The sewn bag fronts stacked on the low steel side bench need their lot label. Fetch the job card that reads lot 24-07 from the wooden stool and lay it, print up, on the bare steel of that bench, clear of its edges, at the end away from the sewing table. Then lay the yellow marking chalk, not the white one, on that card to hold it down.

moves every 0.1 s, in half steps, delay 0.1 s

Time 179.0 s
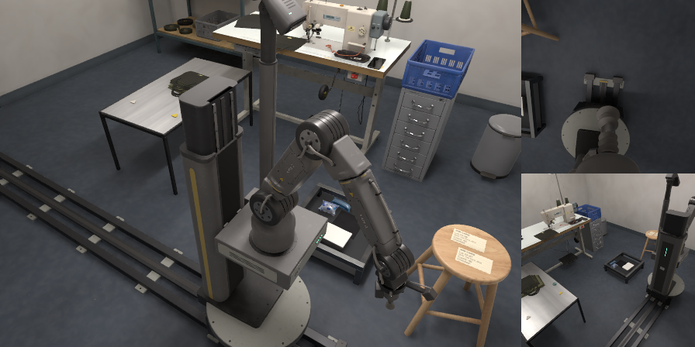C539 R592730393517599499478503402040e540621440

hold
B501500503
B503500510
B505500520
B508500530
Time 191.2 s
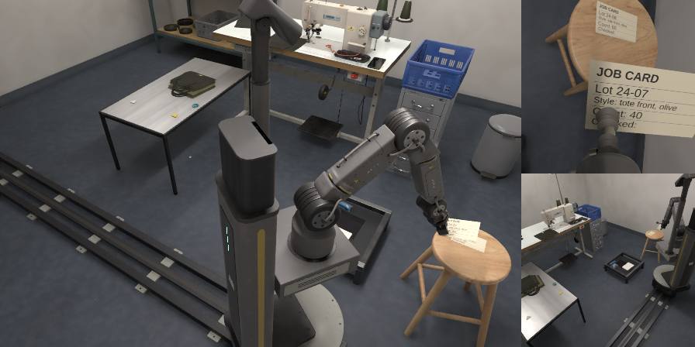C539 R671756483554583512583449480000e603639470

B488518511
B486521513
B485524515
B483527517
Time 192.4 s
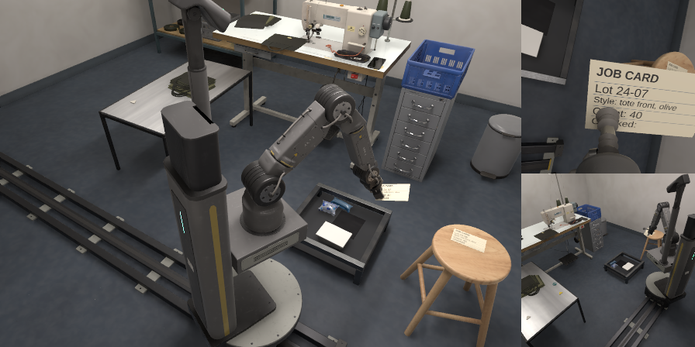C539 R622756533551583521586449495000e559639507

B476556529
B476558530
B477560531
B478562531
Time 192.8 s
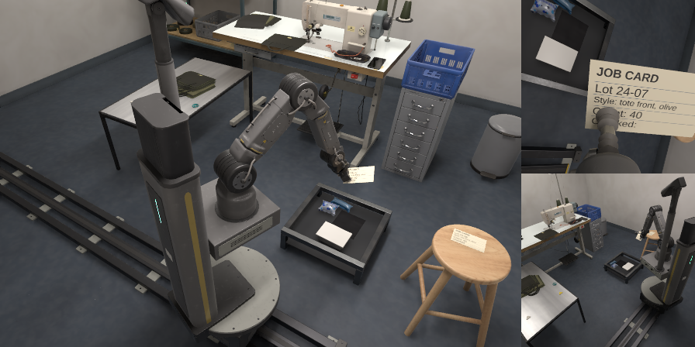C539 R593756560549583526586449502000e534639527

B478565532
B479567533
B482569534
B483571534
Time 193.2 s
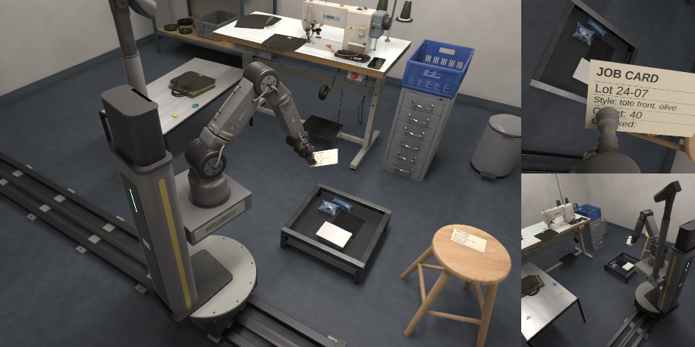C539 R560756588546583530585449511000e504639549

B484572534
B486573534
B488573534
B490574535
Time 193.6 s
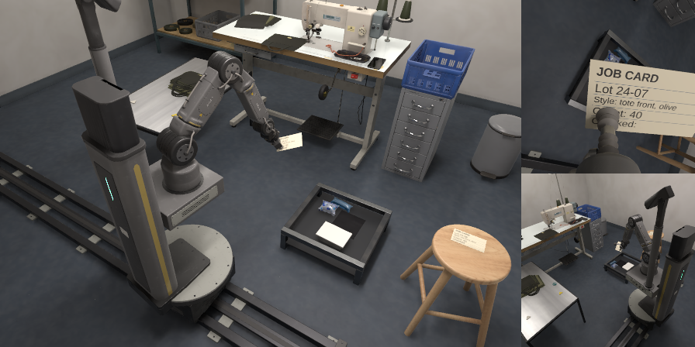C539 R523756618543583535583449520000e472639573

B492573535
B494573534
B496572533
B498571533
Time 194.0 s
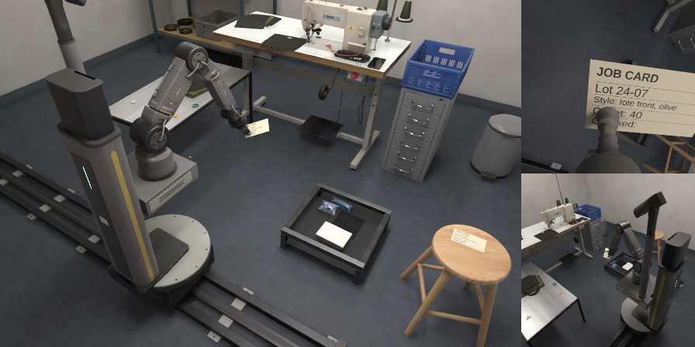C539 R485756647539583539581449529000e438639596

B499570533
B501568532
B504566531
B505564531
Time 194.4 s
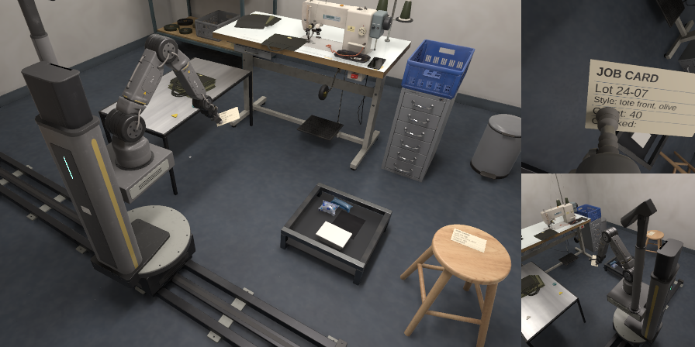C539 R448756673535583543577449537000e406639617

B505562530
B507558529
B509556527
B509553526
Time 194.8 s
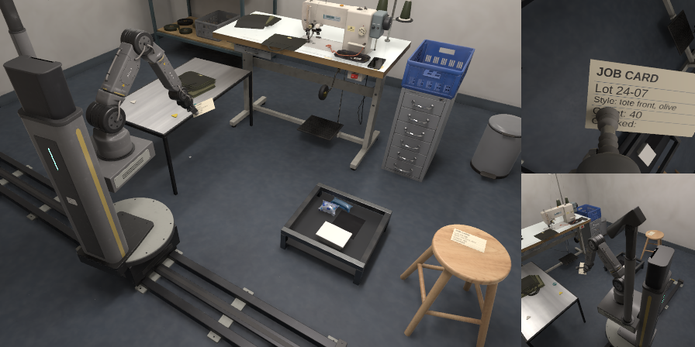C539 R414756695531583546574449544000e377639636

B509550525
B509547524
B510544523
B511540521
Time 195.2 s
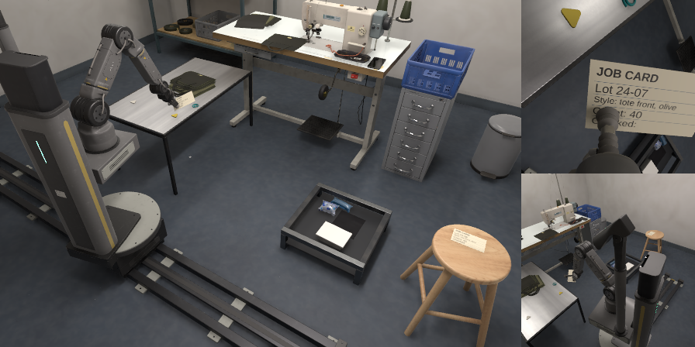C539 R386756712527583548570449549000e352639651

B510536519
B509533517
B509530516
B508527514
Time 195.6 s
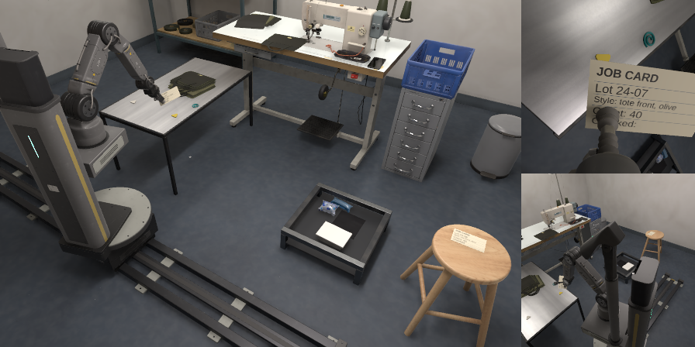C539 R365756725524583550567449553000e334639662

B507523513
B507519511
B506516509
B504513507
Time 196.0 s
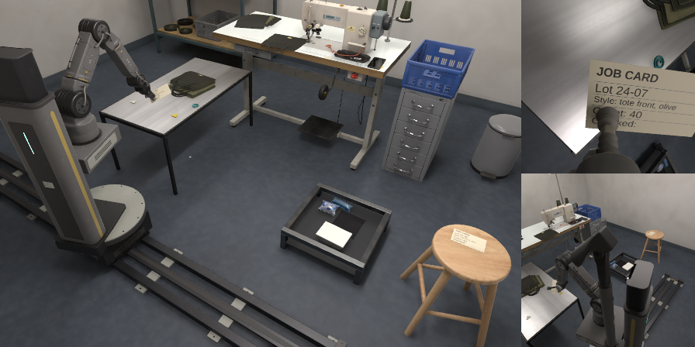C539 R351756733522583551565449556000e322639669

B503509505
B502505503
hold
hold
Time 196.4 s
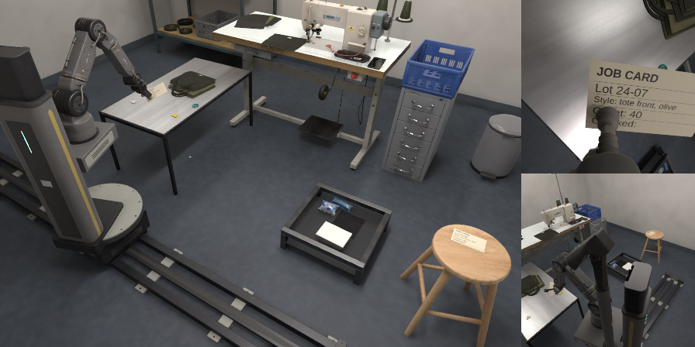C539 R346756735522583551564449557000e317639672

hold
hold
R491506512493498502500
R478512527486496505500
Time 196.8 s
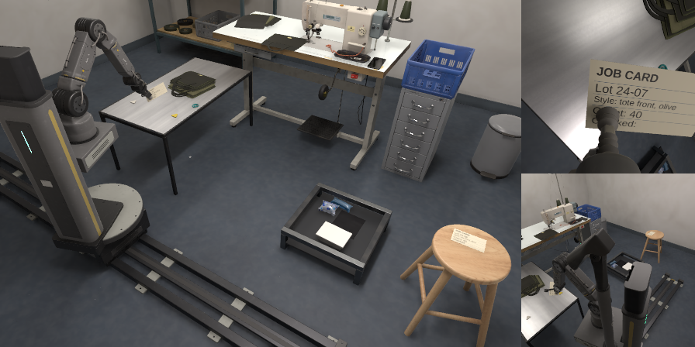C539 R346756736521584550565449557000e317639672

R467520539482494505500
R460526547478492506500
R456536554471490509500
R456542556468490510500
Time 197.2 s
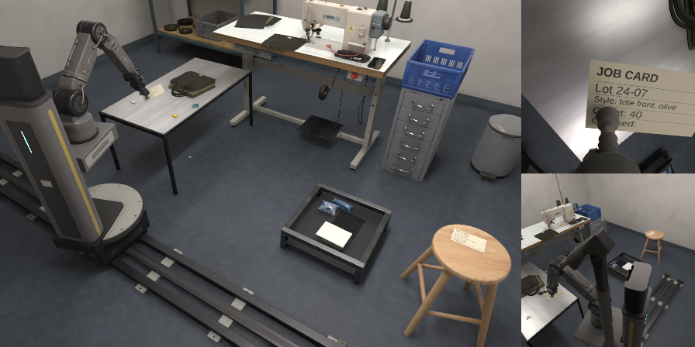C539 R338761745515592538563462568000e315644677

R457552552470488511500
R461560545471488509500
R469570537471490509500
R475574531471490509500
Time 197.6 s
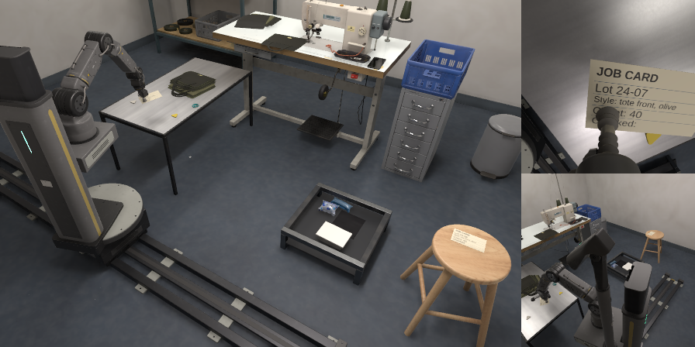C539 R329774756505599515559484579000e315659688

R485566519477492508500
R491556510486496505500
R496542505493498502500
R499528502e507528504
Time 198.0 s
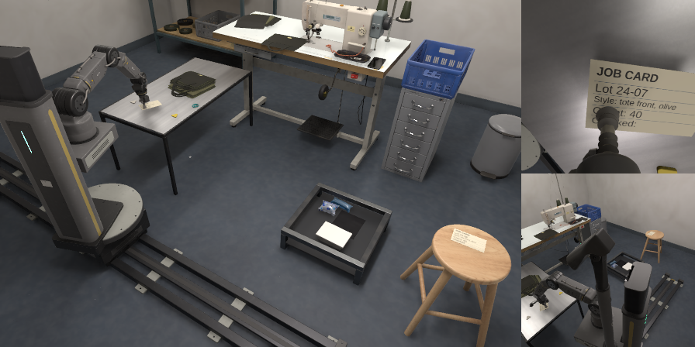C539 R326788760500600500555500583000e315678696

R500514500e509510498
hold
R500500500
hold
R500500500
R500504500
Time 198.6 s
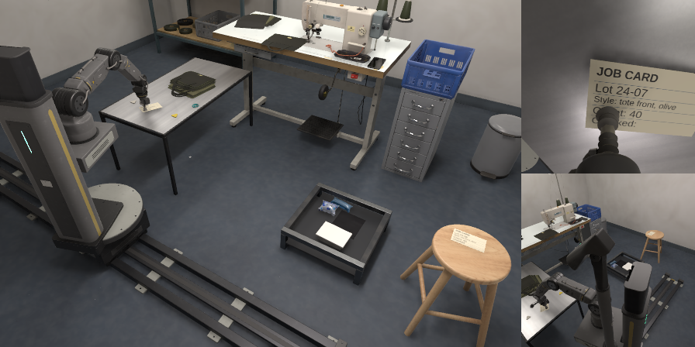C539 R326790760500600500555500583000e316682696

R500508500
R500510500
R500510500
R500510500
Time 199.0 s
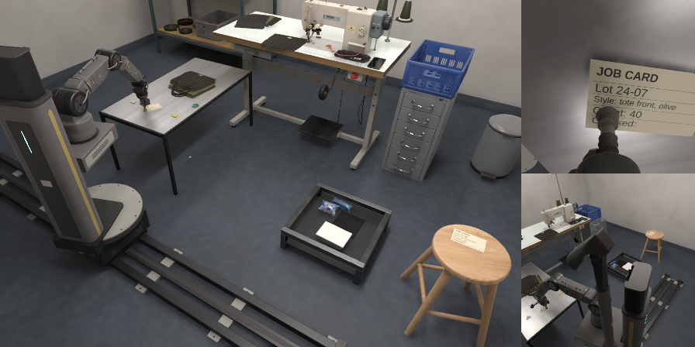C539 R326792760500600500555500583000e316683696

R500510500
R500512500
R500512500
R500500500
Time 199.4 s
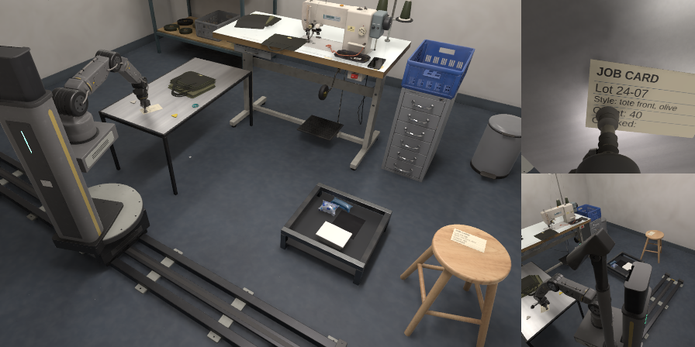C539 R326794760500600500555500583000e316685697

hold
hold
hold
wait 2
R500500500500500500530
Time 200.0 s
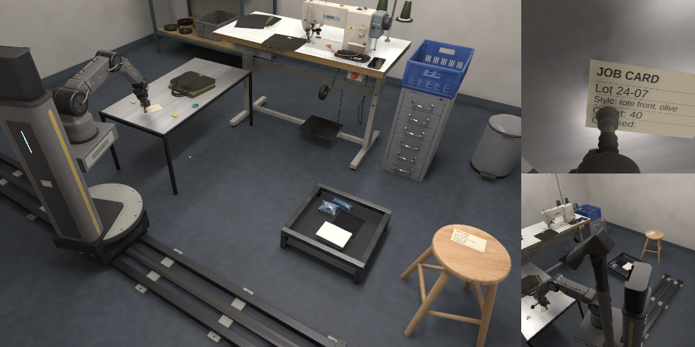C539 R326794760500600500555500583000e316685697

hold
hold
hold
hold
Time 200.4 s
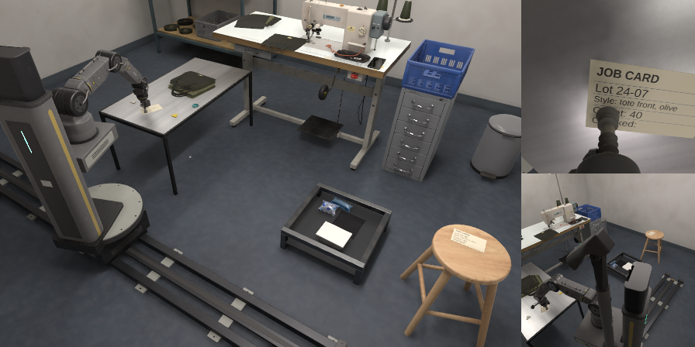C539 R326794760500600500555500583040e316685697

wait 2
R500498500
R500492500
R502482499504502499500
R507472496509504496500
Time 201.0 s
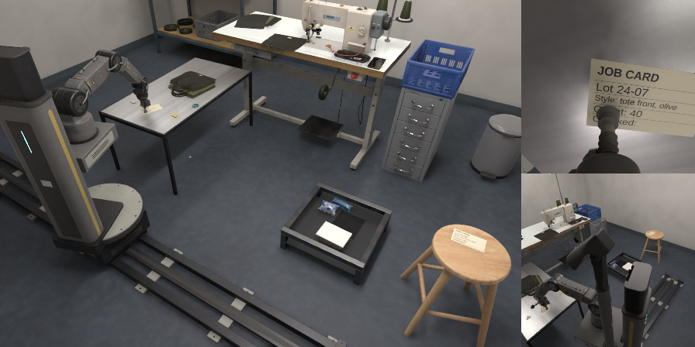C539 R326793760500600500555500583040e316684697

R521462491516508494500
R539458486521512491500
R558460478521512491500
R571464474523512492500
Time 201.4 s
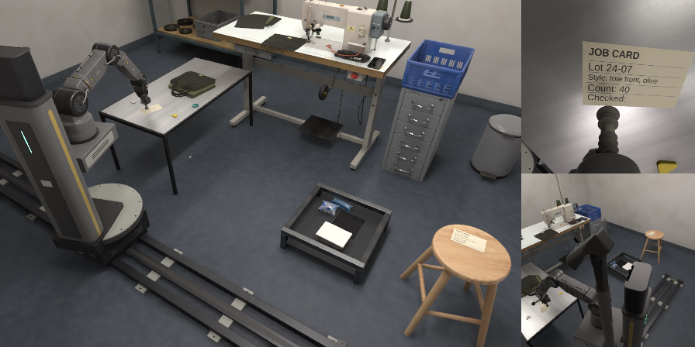C539 R331786758505599511560488579040e317673694

R579470470523512492500
R583476469521512491500
R586482467521512491500
R584486467521510491500
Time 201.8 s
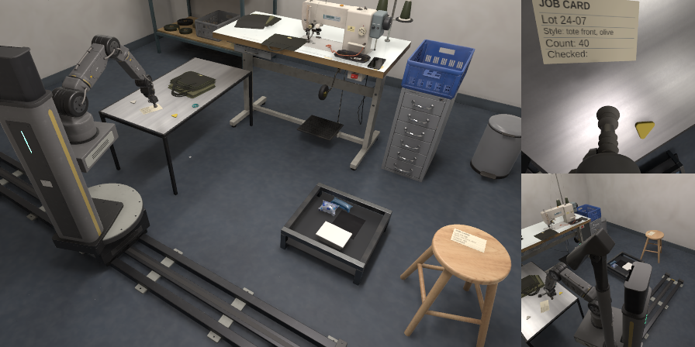C539 R348779751513595527565471570040e323663688

R581492468524512490500
R579496470525512490500
R565502476523512492500
R544506483521510491500
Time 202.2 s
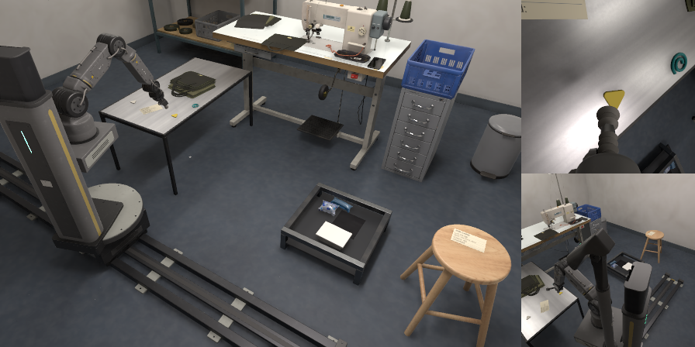C539 R366777744523588542568455557040e332660682

R523506492517508492500e501508504
R509504496512506495500
R502504499
hold
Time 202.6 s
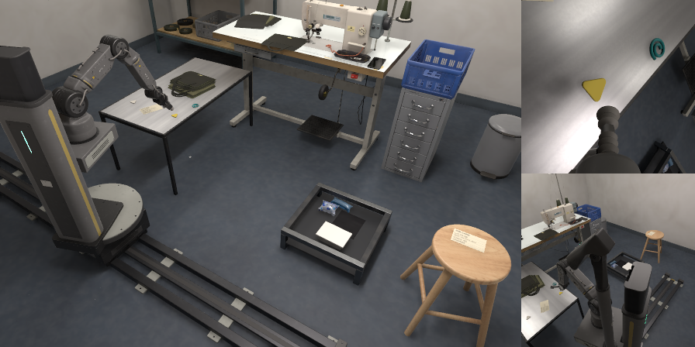C539 R373778742530581551569445547040e334661681

R500500500500502500500
R500500500
R500500500500500500460
R501504502495500503500
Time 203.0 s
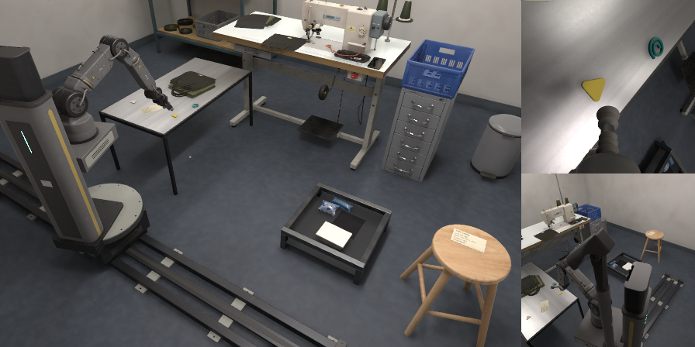C539 R373778742531580551570444545040e334662682

R500508508490500506500
R500512515483500510500
R501516519475500516500
R501518519471500517500
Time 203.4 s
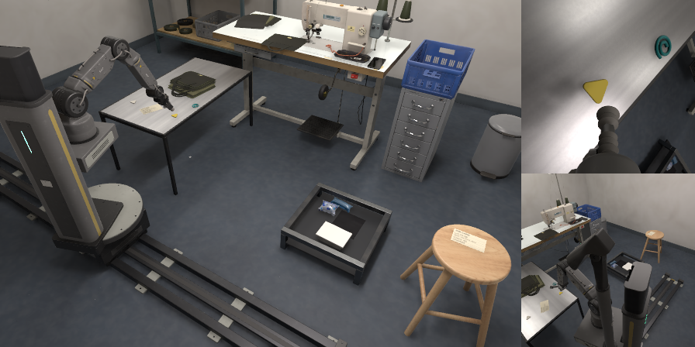C539 R373780743527585545572451549000e335663682

R500518515471500517500
R501518513471500517500
R501520511471500517500
R500520508472500517500
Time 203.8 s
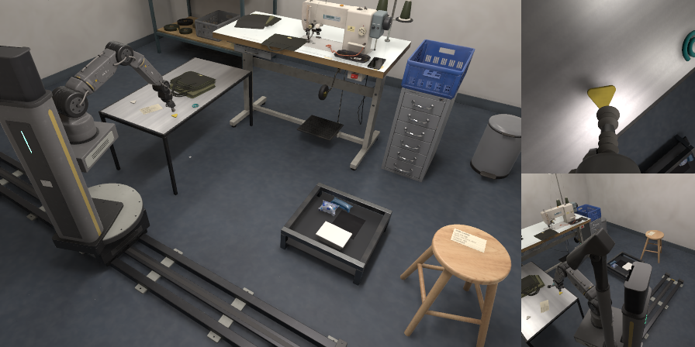C539 R373784747515596525577473558000e337671684

R501518504472500517500
R501516502477498515500
R499514502483500510500
R500512500490500506500
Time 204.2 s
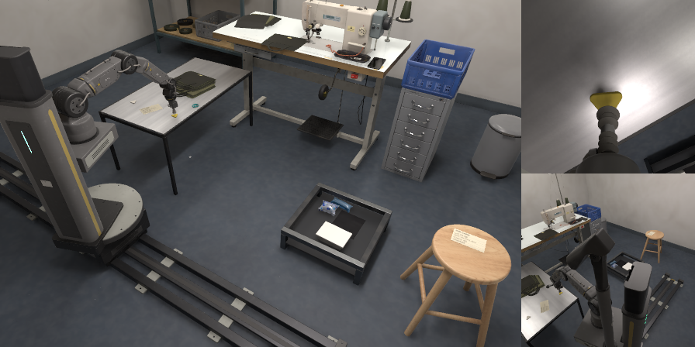C539 R373788748503600505579495562000e339683686

R498516499
R500516500
R500514500
R500510500
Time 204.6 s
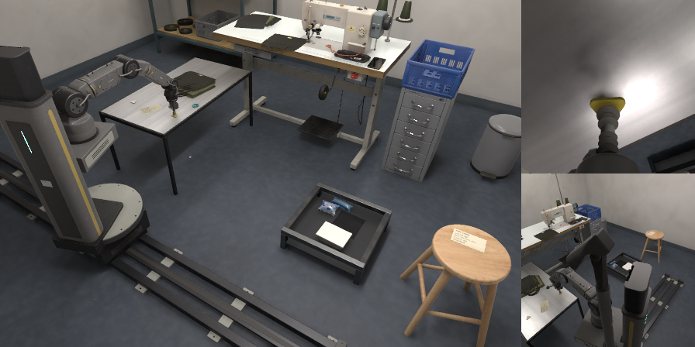C539 R373791748500600501579500562000e340689687

R500508500
R500508500
hold
hold
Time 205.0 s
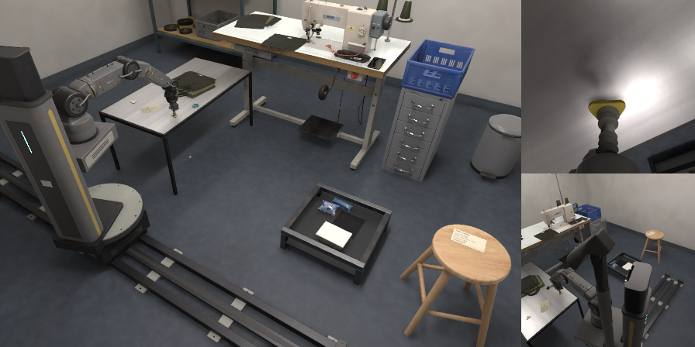C539 R373792748500600501579499562000e339690687

R500498500
R500490500e505490495
R496476501505498497500e504468493
R488466505514494495500
R472458513521490493500
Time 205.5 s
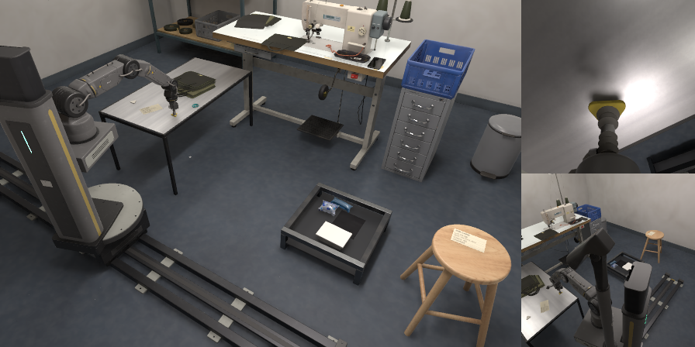C539 R373790748501600502578498562000e340686686

R454456518524488490500
R432460527526488488500
R421466532528488489500
R411474536528488489500
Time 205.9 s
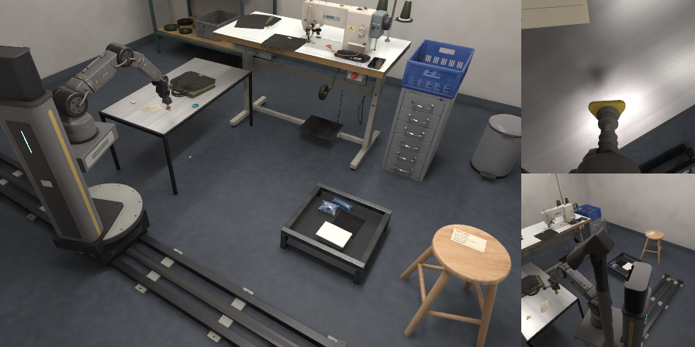C539 R363781753507598520572481567000e335671685

R409482535528488489500
R414490533528488489500
R423496531528486489500
R444502522525488490500
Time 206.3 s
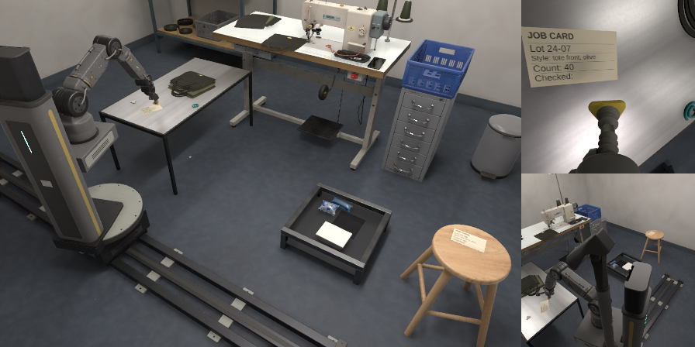C539 R343776760513590541563461567000e322663688

R465506513523490492500
R483508508516494494500
R493506504510496494500
R498504499505498497500
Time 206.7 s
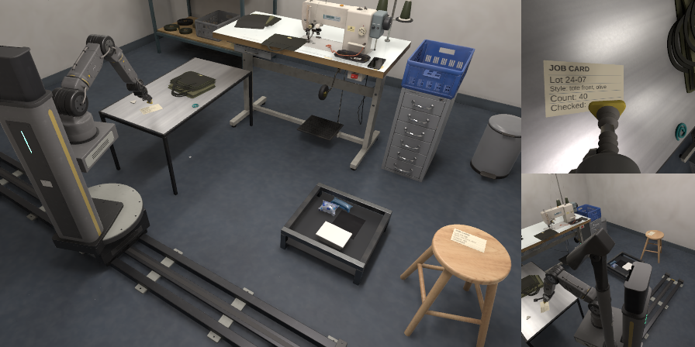C539 R335777764515581557555446563000e314664691

hold
R500500500
hold
R499500502
R500504506493500502500
